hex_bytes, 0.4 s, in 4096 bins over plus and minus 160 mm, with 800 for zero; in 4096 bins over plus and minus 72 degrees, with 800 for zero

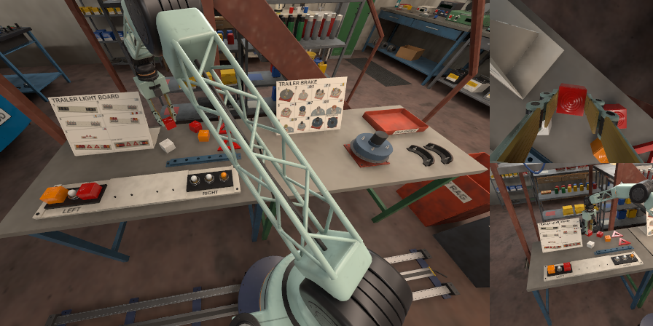R -446 566 789, -2 100 3, 75 -1 66, 55. Base. Camera 675, 0 77 64, 100 0 0

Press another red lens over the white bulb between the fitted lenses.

37854071F7FE7FF711BD4800800800
